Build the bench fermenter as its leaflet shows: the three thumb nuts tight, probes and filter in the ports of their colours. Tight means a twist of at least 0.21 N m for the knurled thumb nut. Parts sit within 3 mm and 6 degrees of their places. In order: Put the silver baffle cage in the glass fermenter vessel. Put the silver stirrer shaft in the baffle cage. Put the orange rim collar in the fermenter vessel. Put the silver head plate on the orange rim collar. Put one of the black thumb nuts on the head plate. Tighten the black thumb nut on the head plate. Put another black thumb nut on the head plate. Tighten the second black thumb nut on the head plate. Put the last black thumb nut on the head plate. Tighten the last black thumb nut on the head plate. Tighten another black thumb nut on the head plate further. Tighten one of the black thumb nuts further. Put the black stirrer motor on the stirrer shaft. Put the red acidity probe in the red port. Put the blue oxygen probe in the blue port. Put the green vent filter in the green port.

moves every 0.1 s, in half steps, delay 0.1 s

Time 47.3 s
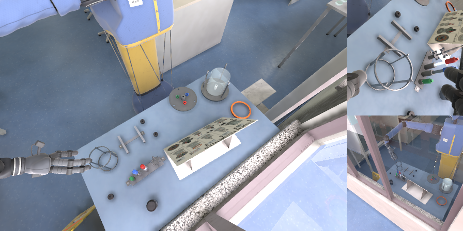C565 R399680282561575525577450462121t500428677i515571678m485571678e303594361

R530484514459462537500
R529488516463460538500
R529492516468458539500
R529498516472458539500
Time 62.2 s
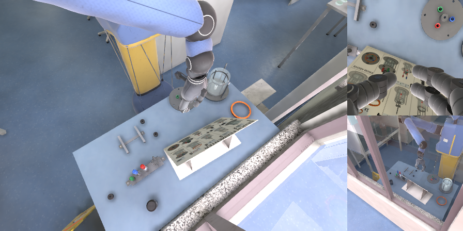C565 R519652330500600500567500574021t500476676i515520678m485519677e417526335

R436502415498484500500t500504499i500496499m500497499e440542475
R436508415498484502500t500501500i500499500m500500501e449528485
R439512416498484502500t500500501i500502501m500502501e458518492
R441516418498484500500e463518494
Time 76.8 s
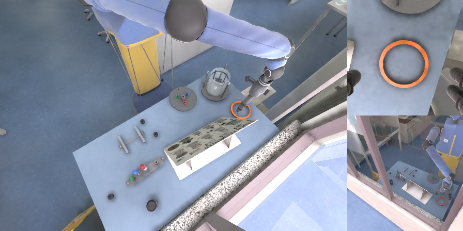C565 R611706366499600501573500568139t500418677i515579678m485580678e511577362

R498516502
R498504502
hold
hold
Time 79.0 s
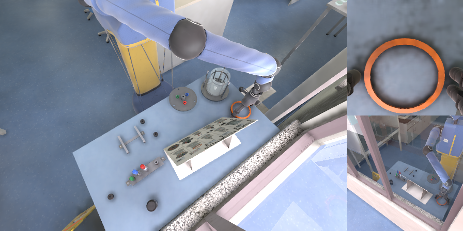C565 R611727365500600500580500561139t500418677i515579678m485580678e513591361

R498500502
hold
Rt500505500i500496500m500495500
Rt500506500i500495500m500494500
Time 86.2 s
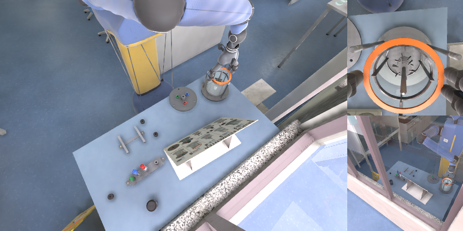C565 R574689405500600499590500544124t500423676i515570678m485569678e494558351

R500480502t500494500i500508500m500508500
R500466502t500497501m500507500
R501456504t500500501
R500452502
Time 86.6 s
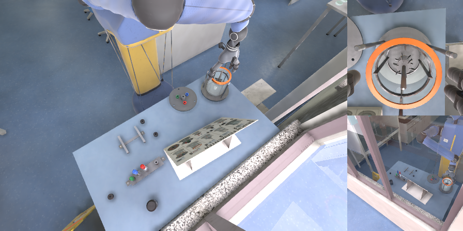C565 R575686405501600499590500544137t500418676i515577678m485577678e493556351

R500458502
R500472502t500501500
R500486502
hold
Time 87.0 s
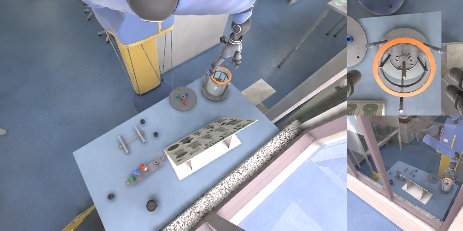C565 R574677405501600499590500544136t500419677i515578678m485578678e490551351

hold
hold
R494482503t500508500i500492500m500492500e494486503
R484466498500498500500t500512500i500489500m500488500
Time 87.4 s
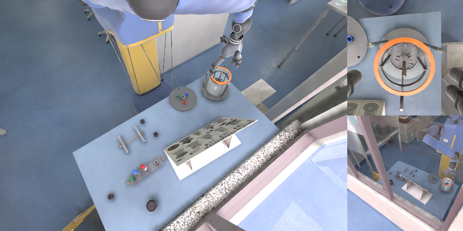C565 R574677405500600499590500544135t500420677i515578678m485578678e490551351

R454458493500492500500i500489500m500488500
R423462487500486502500t500507500i500489500m500488500
R402476483500484502500t500504500i500488500m500488500e425476461
R394496484500484502500t500505500i500488500m500488500e421486457
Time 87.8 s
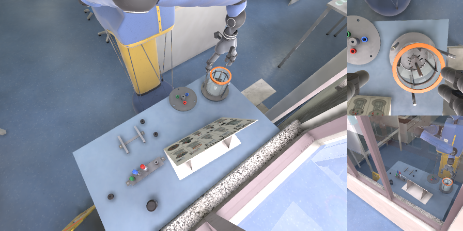C565 R563669403501600499587500550109t500432677i515564678m485563678e481544348

R394512484500484502500t500507500i500488500m500488500e423498457
R396524483500482502500t500508500i500488500m500488500e424510455
R402534481500482502500t500509500i500488500m500488500e428520454
R409546475500484502500t500509500i500488500m500488500e433530456
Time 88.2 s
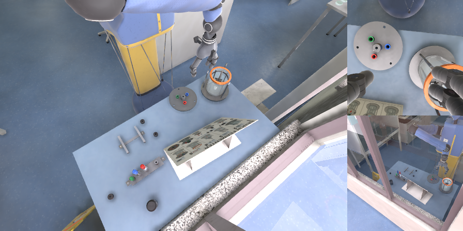C565 R540672399501600499579500561086t500440677i515549678m485548678e465543339

R418560468500486502500t500509500i500488500m500488500e439540459
R428570466500488502500t500510500i500488500m500488500e447550459
R445582470500490502500t500511500i500488500m500488500e462562461
R459588472500492502500t500512500i500495500m500495500e475568467
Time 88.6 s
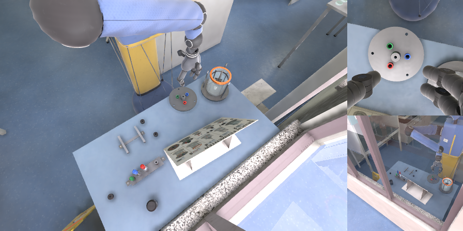C565 R523687391500600500573500569060t500452677i515535678m485534678e452551330

R475584482t500512500i500495500m500495500e490566475
R487574492498498500500t500512500i500497500e502556484
R494556499t500502499e504544489
R498536502t500504499i500495499m500496499e503534491
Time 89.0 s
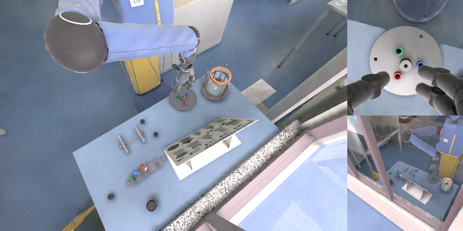C565 R518706387499600500570500571039t500466677i515528678m485528678e450566325

R500516502t500501500i500499500m500499500e499520494
R500504502t500505499i500498499m500498499e495504497
Rt500507499i500497499m500497499
Rt500500501i500501500m500501500
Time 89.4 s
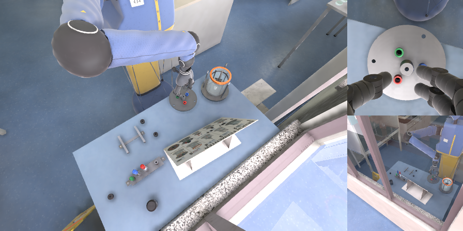C565 R518708387500600500570501571035t500469676i515526678m485526678e451568325

R501498504500500500500t500501500i500499500m500499500
Rt500500501i500503501m500503501
R500504502
R502516502
R502532502
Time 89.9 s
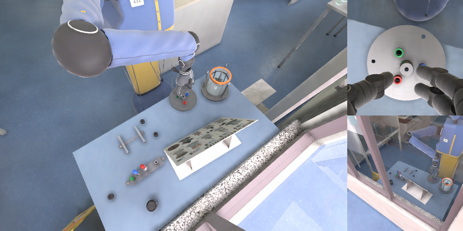C565 R518709387500600500570500571033t500471677i515527678m485527678e451569324

R504544501
R502548502
R503544504e507536495
R501536504e503530495
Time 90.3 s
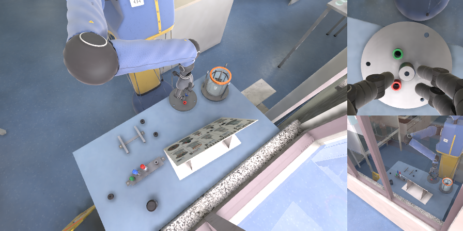C565 R518718387499600500570501571034t500471677i515527678m485527678e453576324

R501528504e501524496
R498518502
R500506502
hold
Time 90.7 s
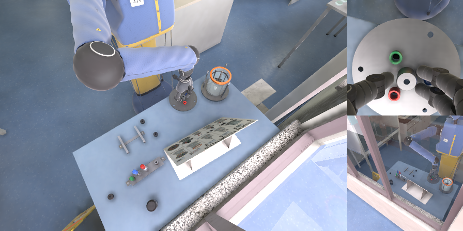C565 R518724387499600500570501571034t500471677i515527678m485527678e455581323

hold
Rt500505500i500496500m500496500
R500500502i500495500m500495500
Rt500506500i500495500m500495500
Rt500506500i500495500m500495500
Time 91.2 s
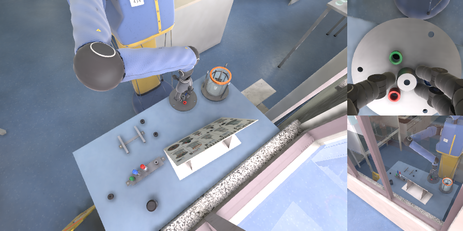C565 R518725387500600500570501571026t500475677i515524678m485524678e455581323

Rt500501500i500499500m500499500
Rt500512495i500491497m500491497
Rt500523489i500482493m500482493
Rt500531485i500476490m500476490
Rt500529485
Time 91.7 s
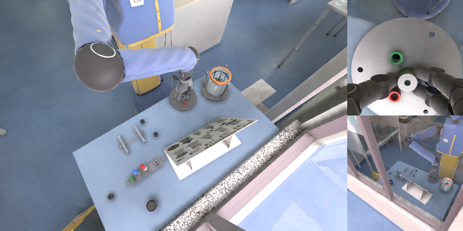C565 R518725387500600500570500571020t500479676i515521678m485521678e455581323

Rt500529485i500476490m500476490
hold
R501496504500500500500t500529486
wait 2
R501496504500500500500
hold
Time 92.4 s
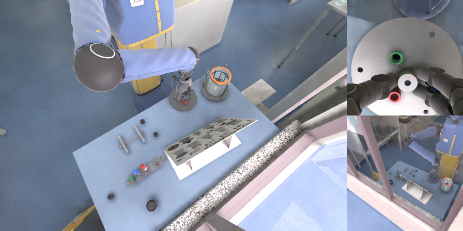C565 R518725387500600500570500571019t500479676i515521677m485521677e455581323

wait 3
R501494504
R501484504
R501470504
R500454502
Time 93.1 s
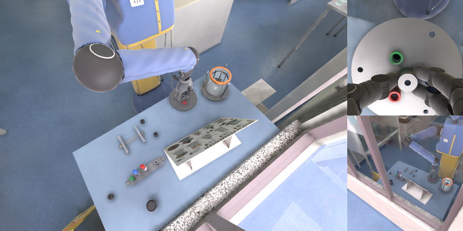C565 R518725387500600500570500571019t500479676i515521678m485521678e454581323

R500440502
R500418502e476444504
R500406502e475434508
R501396504e471426510
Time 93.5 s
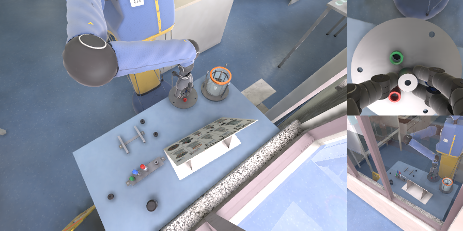C565 R518714387500600500570500571019t500479676i515521678m485521678e452573324

R502390502e467426511
R509386503500502500500e470422515
R515386506500506500500e477426520
R528390512500512502500e492430526
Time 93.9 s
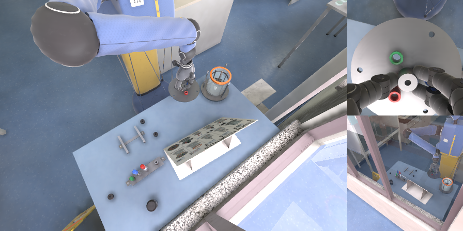C565 R518693387500600500571500571019t500479676i515521678m485521678e446557326

R543396518500518502500e504434528
R560404521500526500500e523446533
R572416523500532500500e535458531
R577432529502534500500e547474531
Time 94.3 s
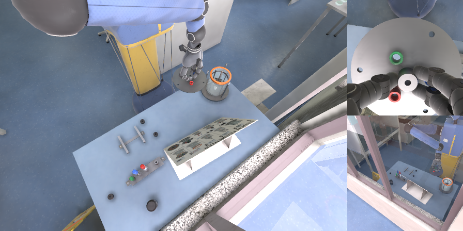C565 R527672390500600499580500561019t500479676i515521678m485521678e448543332

R579446528502536500500e551480531
R579460528500536500500e559490531
R579468530500536498500e561498529
R579478530500536498500e563506529
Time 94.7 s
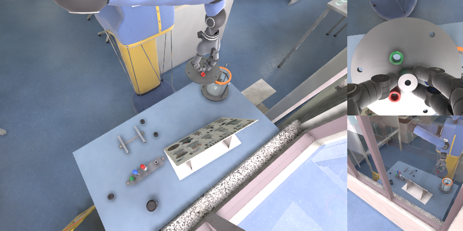C565 R544662395499600500593501538019t500479676i515521678m485521678e460538339

R579486530500536498500e565510530
R573496529500534498500e563518527
R569502526500530498500e558522523
R560510523500528498500e552526520
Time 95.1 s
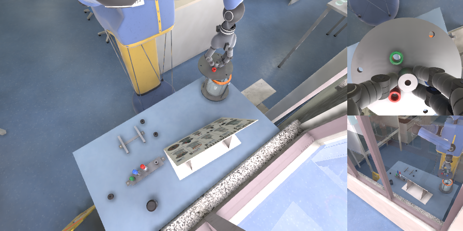C565 R560661401499600500599501512019t500479676i515521678m485521678e475540346

R552518520500524498500e547528519
R539524516500518498500e538530512
R524526513500510498500e527528506
R511524506500504498500e514524500
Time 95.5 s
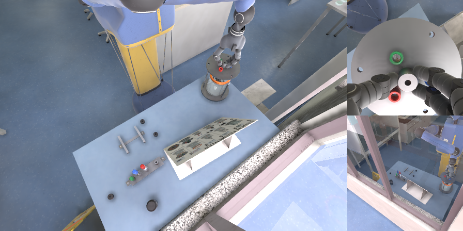C565 R573667405499600500600501493019t500479676i515521678m485521678e487548351

R503516504e505518495
R498504502e501510496
Re500502498
hold
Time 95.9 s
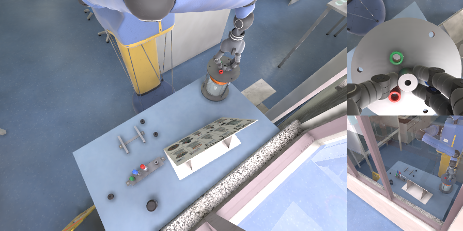C565 R573672405500600500600500492019t500479676i515521678m485521678e488550350

hold
hold
R498500502499500496500
R496508503
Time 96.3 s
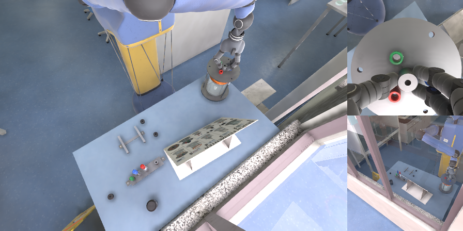C565 R573672405500600500600500492019t500479676i515521678m485521678e488550350

R497510505499500496500e499514494
R501506504e499510496
R501506504e502508498
R499504504e502508498
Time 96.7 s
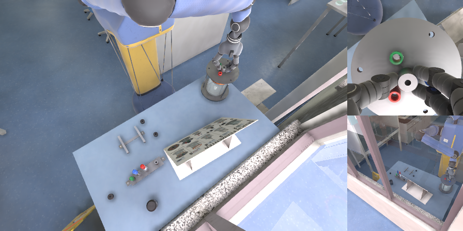C565 R573676405502600499600498492019t500479676i515521678m485521678e488552349

R498504502e502510498
R498506502e502510498
R500506502e502510498
R500506502e504510499
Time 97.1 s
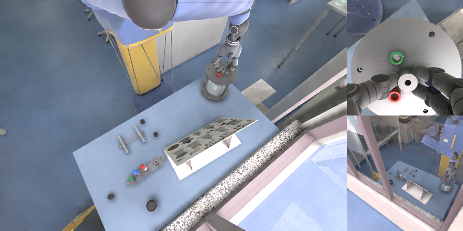C565 R573679405502600500600498492019t500479676i515521678m485521678e489554348

R501508504e504512497
R501508504e504512497
R499508504e504512499
R499506504e502510498
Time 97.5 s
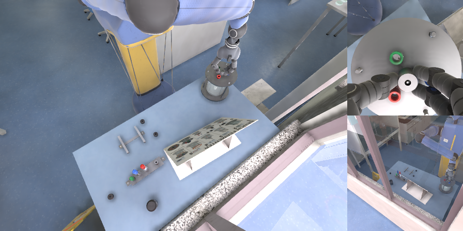C565 R573683405502600500600498492019t500479676i515521678m485521678e490557348

R499500504e500508498
Re500502500
hold
hold
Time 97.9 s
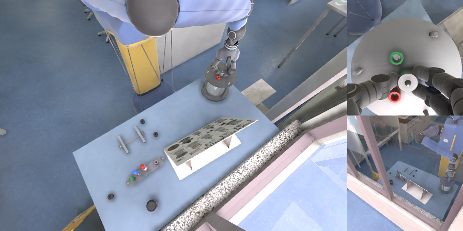C565 R573685405502600499600498492019t500479676i515521678m485521678e490558348

R500502502t500522491i500482493m500482493
R500500502t500508497i500494498m500494498
Rt500499500i500501500m500501500
R500496502t500498500i500502500m500502500
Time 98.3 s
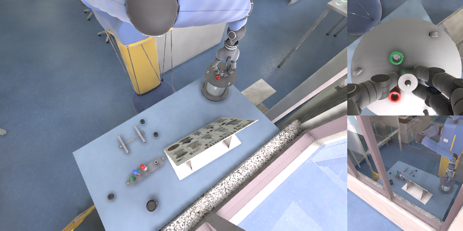C565 R573685405503600499600497492021t500479676i515522678m485522678e490558348

R500482502t500497500i500503500m500503500
R500462502t500497500i500503500m500504500e492478503
R496438501500498500500t500497500i500503500e483458505
R489426494500492500500i500502500m500502500
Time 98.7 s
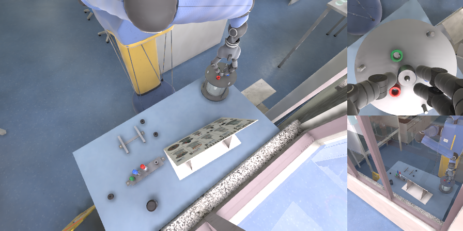C565 R573680405503600500600497492028t500475676i515526678m485525678e489556348

R470430476498478500500t500498500
R447444458498462502500t500498500m500501500
R431464444500450502500e418460468
R421480435500444502500
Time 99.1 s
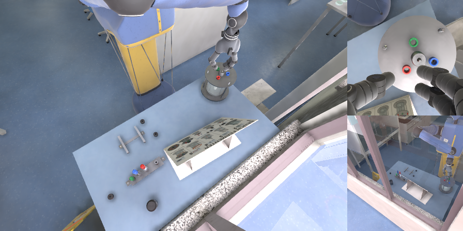C565 R565666398503600499599498513032t500472676i515527678m485527678e479545346

R419492431498440500500t500499500
R419500433498440500500e410486465
R419508433498440502500e415488471
R419512435498440502500e415492473
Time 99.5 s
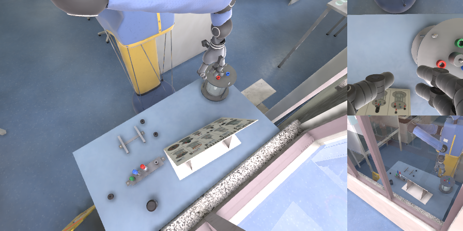C565 R547665383503600500584498555034t500471676i515527678m485527678e458539338

R419516435498440502500
R419518433498442502500
R421522435498442502500e417506476
R421526435498442500500e416506480
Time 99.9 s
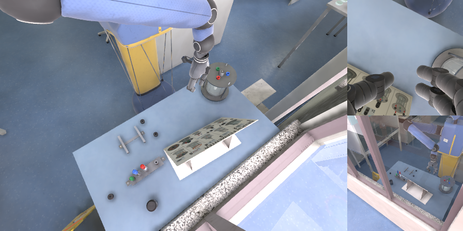C565 R527671366502600501547499588034t500471676i515527678m485527678e434539331

R422528437496442501500e418510482
R422532437496442503500e420516482
R424534439498444502500e423518483
R426536438498444500500e423520485
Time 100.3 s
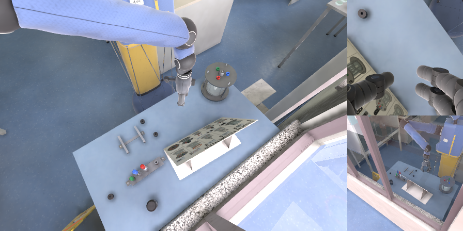C565 R512677354501600500511500599034t500471676i515527678m485527678e421540328

R426540438498444500500e416544478
R426544440498446500500e411564475
R428550442498448502500e415578474
R430552442498448500500e418580480
